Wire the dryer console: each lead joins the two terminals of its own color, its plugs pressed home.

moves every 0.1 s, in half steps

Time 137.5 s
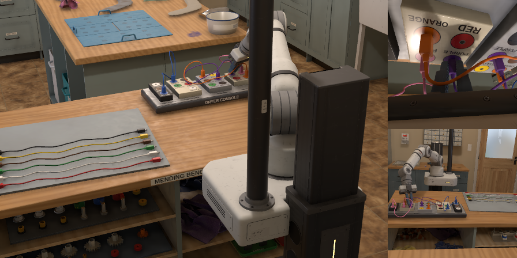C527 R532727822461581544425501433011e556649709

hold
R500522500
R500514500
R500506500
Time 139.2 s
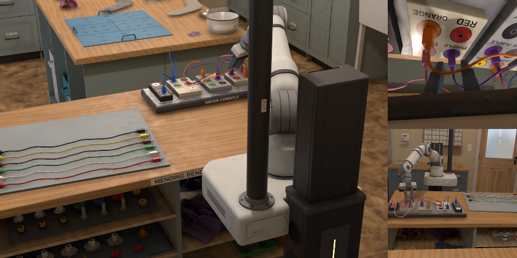C527 R533722820462582543425500434026e556643707

R503424461492492493500
R493426447490490490500
R472438431485484486500
R451456418481480479500
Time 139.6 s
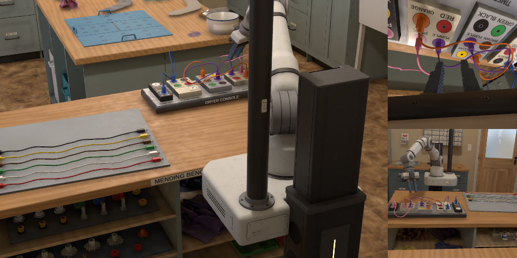C527 R531707809465587533431500428026e554629700

R433478411479478475500
R421492405478474473500
R416498401479474471500
R413498400480474470500
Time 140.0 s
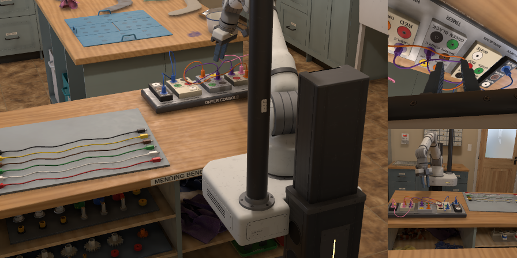C527 R515704789479597514445500417026e543619693

R413498400480474470500
R414500402481474467500
R414500402484474468500
R411498401486474467500
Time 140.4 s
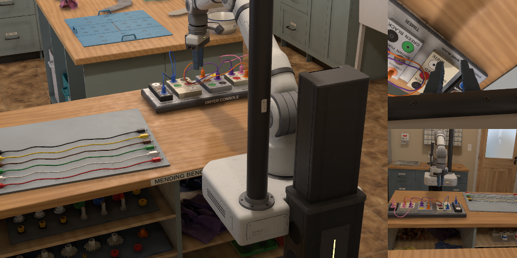C527 R496703767501600500462500407026e528616686

R414498402487474466500
R412500403490474466500
R412500403492474466500
R412498403494474465500
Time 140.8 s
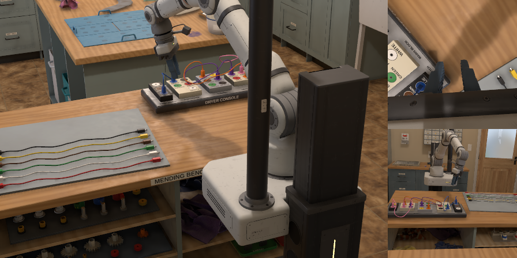C527 R476703746528596495481500402026e511616677

R412498403494474465500
R413502404496474465500
R414504406499474466500
R420516412499476466500
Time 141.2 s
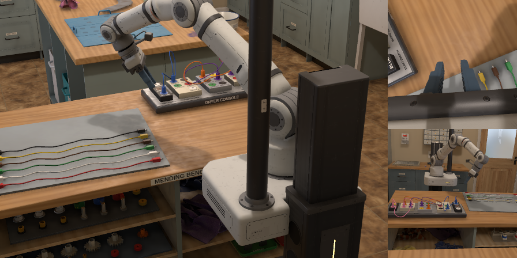C527 R457704725553585501501501400026e493623667

R430534422500476468500
R443556436503478469500
R454572448504478470500
R463580459505480472500
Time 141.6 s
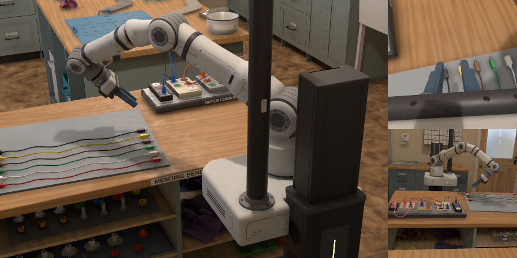C527 R444715710571570513519500402026e477639659

R471576466505482476500
R478562473504486484500
R485540481503490489500
R492522491503494494500
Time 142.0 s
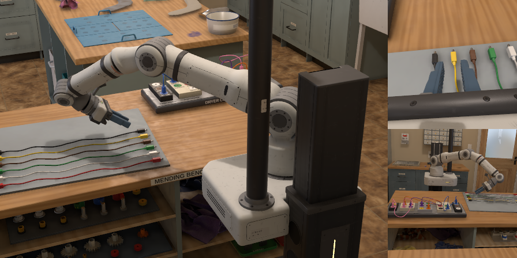C527 R438728704578559523529500404026e469653654

R498508497
hold
hold
hold
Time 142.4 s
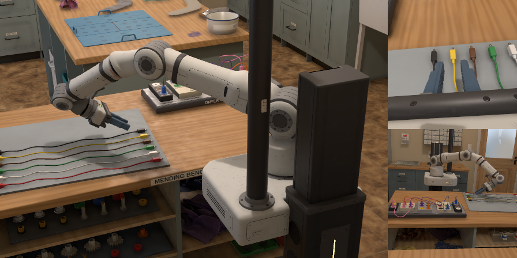C527 R438729703578557525530500405026e468655654

R511508503
R525516507
R538528510
R547536514
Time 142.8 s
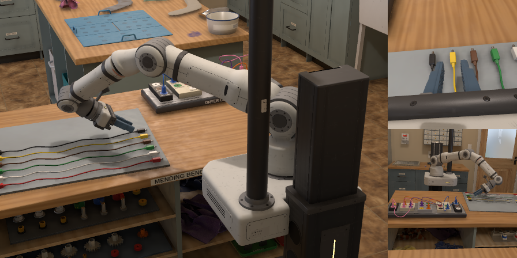C527 R443733705578557525530500405026e469652655

R546538513
R535532510498502501500
R521522504
R511514503500500500500
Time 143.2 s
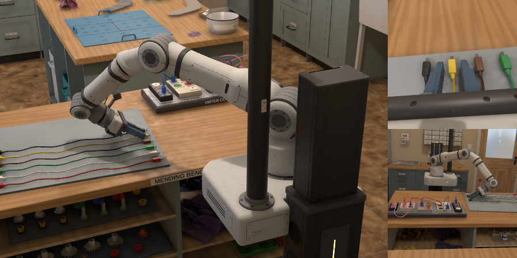C527 R451740707578558524529500404026e471651658

hold
R500502500
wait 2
R500500500500500500474
hold
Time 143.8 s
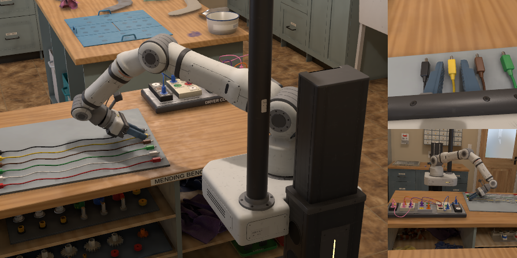C527 R451741707578558524530500404026e471651658

hold
hold
hold
hold
R500496500
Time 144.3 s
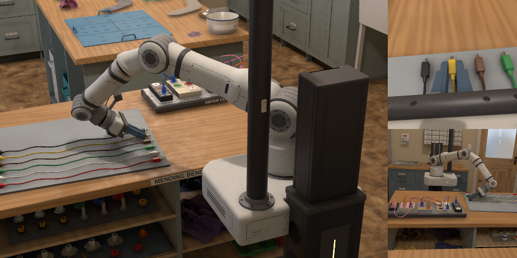C527 R451741707578558524530500404011e471651658

R502486499
R507468501498502504500
R514448501498506508500
R527428503496512514500
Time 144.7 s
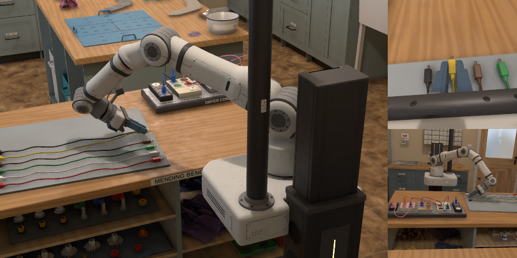C527 R453734707577560522528500404011e474645658

R540408505495516519500
R551398508493520525500
R560396508495522528500
R571408508495520528500
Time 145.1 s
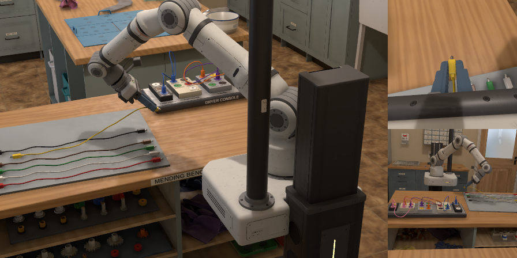C527 R463713709567574510514500401011e489621659

R585426507496518525500
R599450508498518522500
R616472510499516519500
R628486510500512516500
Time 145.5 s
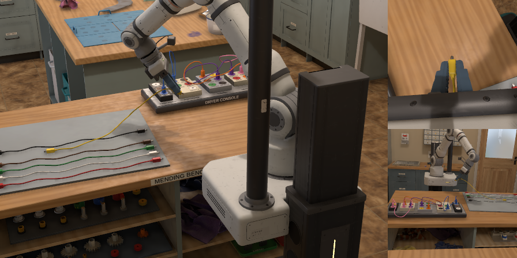C527 R485702711553585500501500400011e510601657

R632494510499512514500
R632496510499512514500
R632498510502512515500
R632496510502512515500
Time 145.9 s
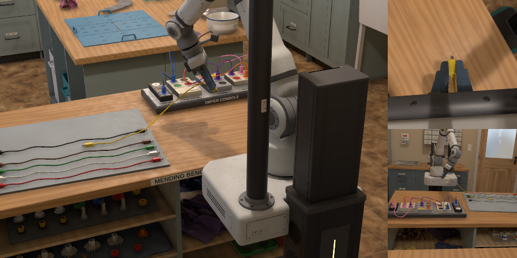C527 R514701713543590496492499400011e530591654

R634496509502510515500
R634498509502510515500
R634498509503512514500
R633496512503512514500
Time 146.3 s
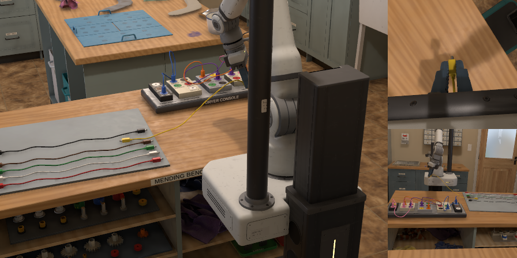C527 R543700715531595494484499401011e546586649

R633496512503512514500
R633498512503512514500
R633498512503512514500
R620498517503510514500
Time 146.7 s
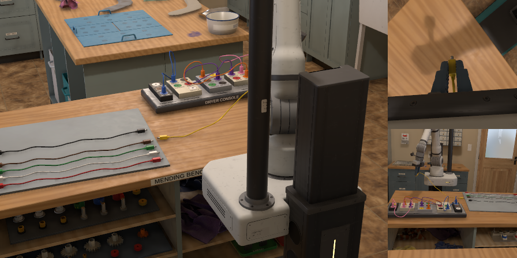C527 R573700717519598495475499403011e558585648

R598498527503512514500
R557500544504514516500
R510502561507514517500
R466504574507514517500
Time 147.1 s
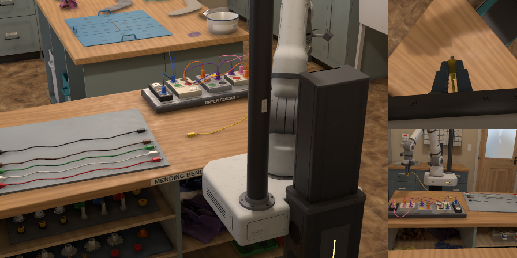C527 R586700726506600497465499406011e566587654

R437504584508514518500
R423506592509514520500
R420506594511516519500
R419506592511516519500
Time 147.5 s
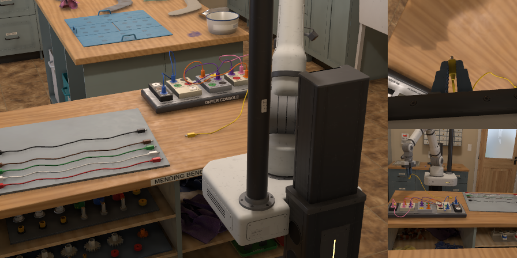C527 R571701745493600503455499411011e564593665

R418504590512516521500
R421506591512516521500
R421506591513516518500
R419506592514516517500
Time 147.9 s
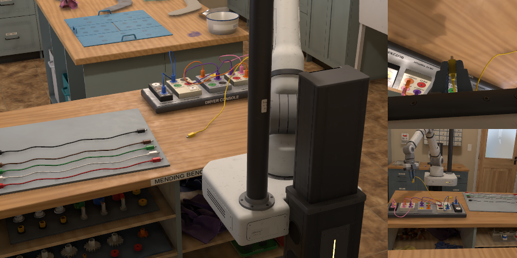C527 R554702765479597513445499417011e561601676

R418506590514516517500
R418506590515516519500
R418506590515516519500
R420506589514516517500
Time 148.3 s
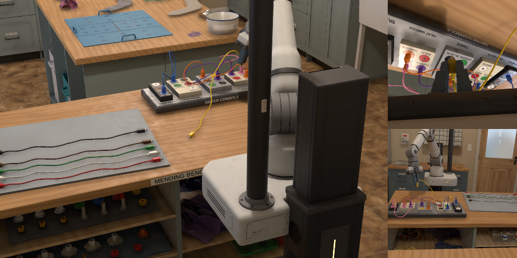C527 R536704784469592525435500424011e556609686

R418506590516516516500
R424506585515514514500
R432506575514514513500
R446504558512512509500
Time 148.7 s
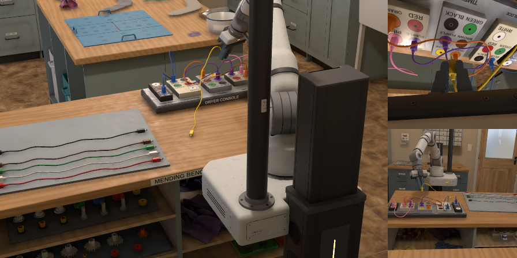C527 R520705803463585538428500431011e549620694

R464502539508508507500
R480500521
hold
R498500501501500502500
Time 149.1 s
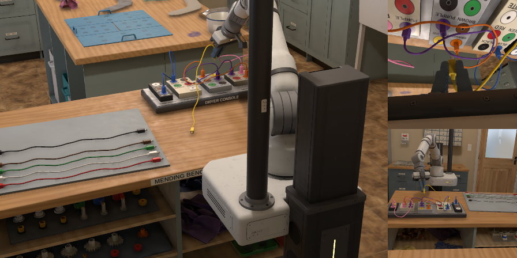C527 R514706808462582542425500434011e547624697

hold
hold
hold
hold
hold
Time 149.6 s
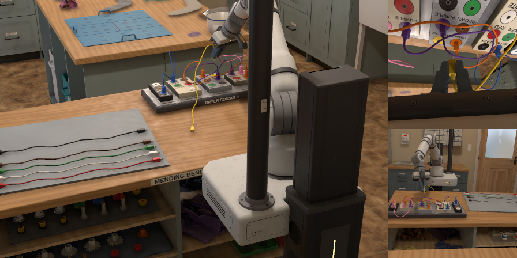C527 R514706808462582543425499434011e547624697

R499500514
R496500530502500499500
R494506550
R492510560
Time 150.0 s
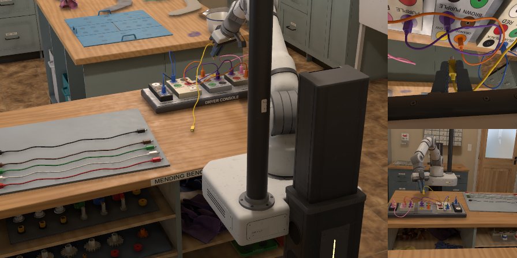C527 R514706814462582543425500434011e546631701

R497522548
R499532526
R499538510
R499544503
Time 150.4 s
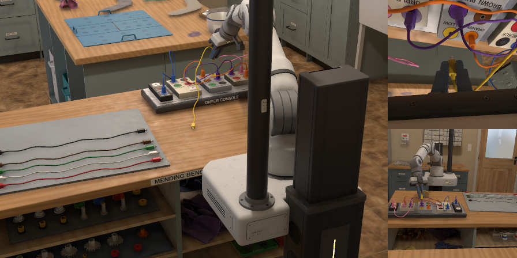C527 R513713821462582543425500434011e546643706

R500546500
R502544499
R499532498
R500522500
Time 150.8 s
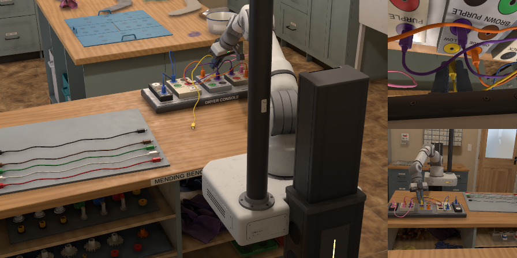C527 R513722821462582543425500434011e546647708

R500514500
R502510499
R501510497
R499512498
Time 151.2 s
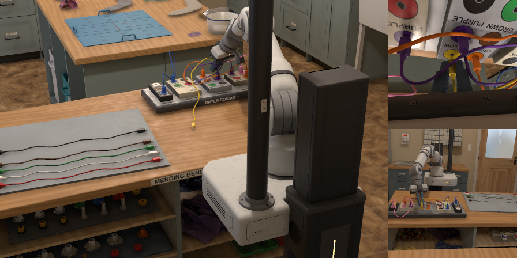C527 R513725821462582543425500434011e546648708

R500516500
R500518500
R500524500
R501528502
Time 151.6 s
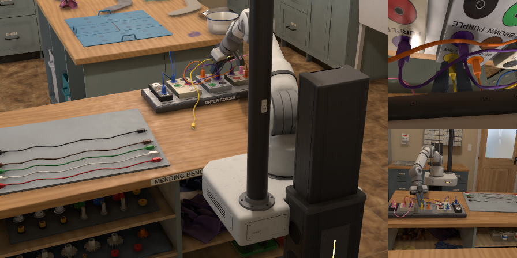C527 R513726821462581544425500434011e546649708

R501532502
R501532502
hold
hold
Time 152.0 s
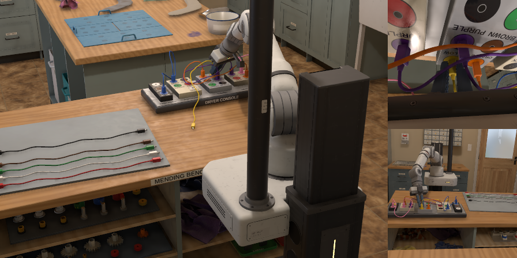C527 R513727821461581544425501434011e546650709

R501520502
R501512502
R501504502
R501498502
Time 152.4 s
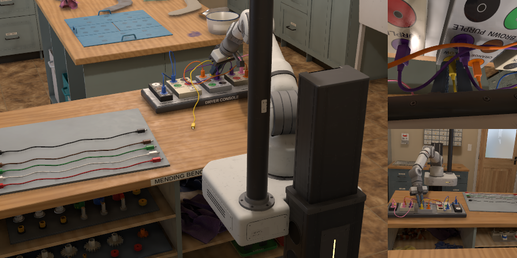C527 R513727821462581543425500434011e546649709

R501496502
hold
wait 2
R500496500500500500515
hold
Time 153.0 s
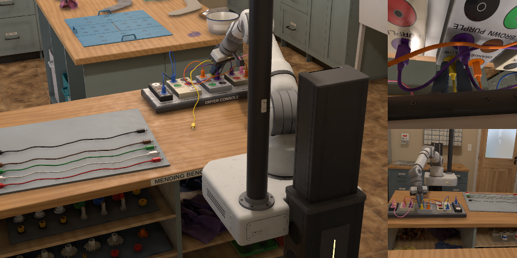C527 R513727821462582543425500433011e546649709

hold
hold
R500500500
hold
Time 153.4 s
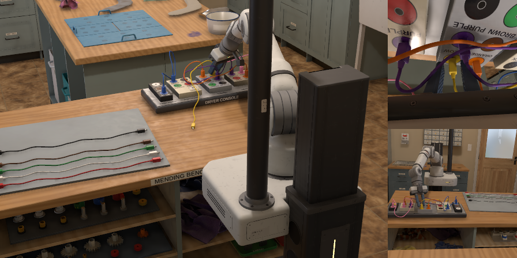C527 R513727821462582543425500433026e546649709

hold
R502494496
R506484494
R509466488499502498500
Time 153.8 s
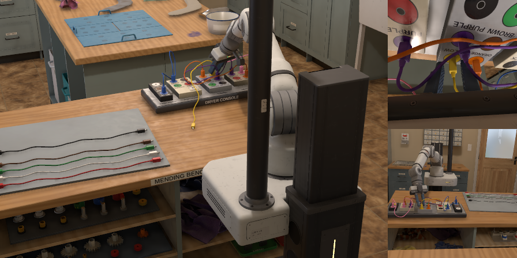C527 R514725821462582543425500433026e546648708

R513448479496504498500
R515432466492510493500
R514424453484518488500
R506430434476526482500
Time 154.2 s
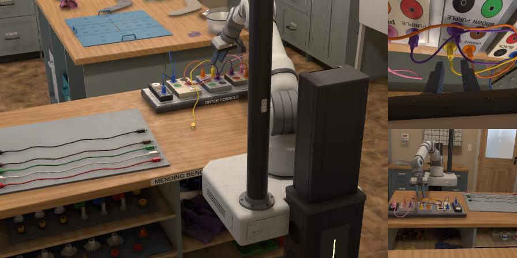C527 R516712814469586540420500440026e546634702

R502444418466534476500
R492466405456542475500
R485484396448550477500
R480496387442552480500
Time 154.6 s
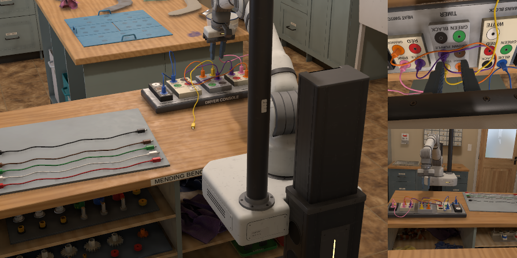C527 R515704794493598517406499467026e539625696

R476498385441552485500
R476502385438554492500
R477506391436554497500
R478520400437552503500
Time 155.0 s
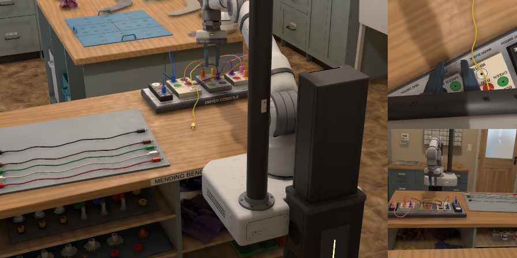C527 R510704770498596474400499506026e535629698

R481534410440550511500
R485554421441550518500
R488566435445550520500
R491568448453544522500
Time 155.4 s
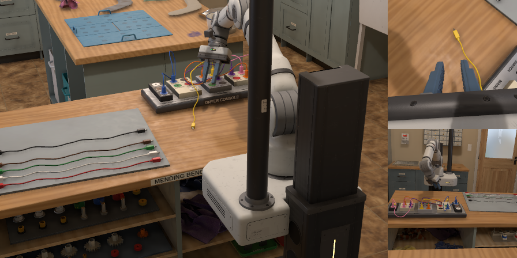C527 R507715753472576442410500543026e540636702

R494560457462536522500
R498544471475526517500
R498528485485516511500
R500512491493508504500
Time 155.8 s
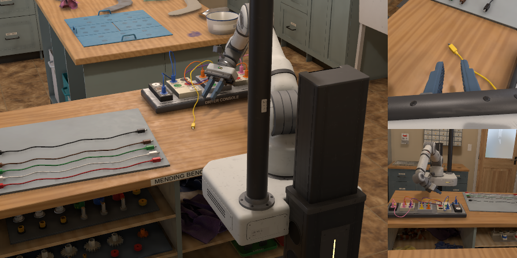C527 R506725747451558435420500560026e545642706

hold
hold
hold
R492506493500490500500
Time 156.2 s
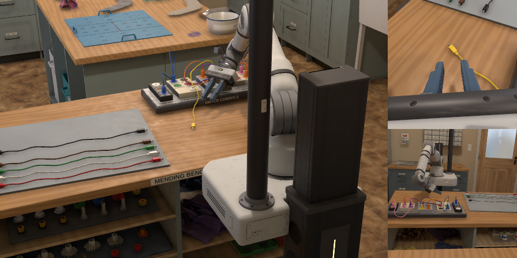C527 R506725746450558435421500561026e545642706

R482514485501478502500
R470524476500462500500
R462530469500448500500
R457534465500444500500
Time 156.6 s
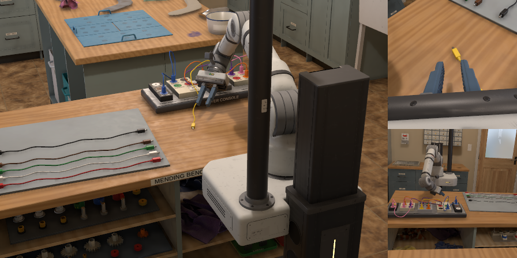C527 R500730741469558424408500538026e536650707

R459536461500448500500
R471536461500462500500
R483536462500478500500
R492534466500490500500
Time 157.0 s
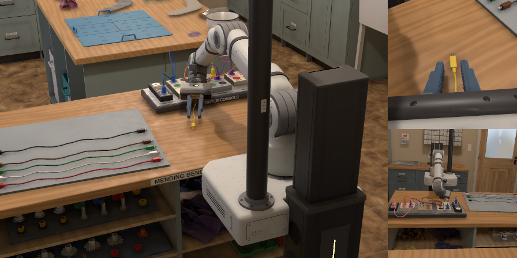C527 R493738733492558419400500510026e524656706

R497530474
R500522484
R500514491
hold
